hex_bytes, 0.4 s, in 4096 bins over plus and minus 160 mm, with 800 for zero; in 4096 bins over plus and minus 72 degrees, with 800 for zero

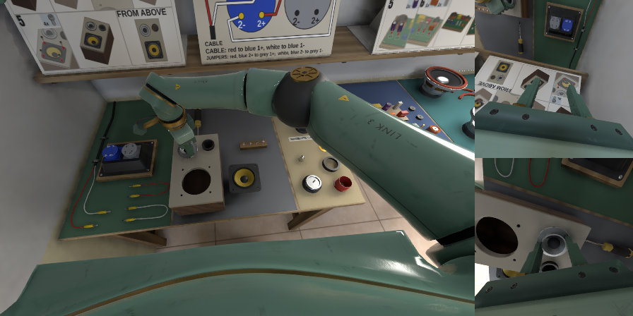R -163 469 317, 0 100 1, -59 0 80, 45. L -464 124 414, 9 97 24, -99 11 -6, 53. Base. Head -5 59. Camera 596, 0 86 51, 100 0 0

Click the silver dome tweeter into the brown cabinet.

800800800800800800797800800800800800800838800800800800800
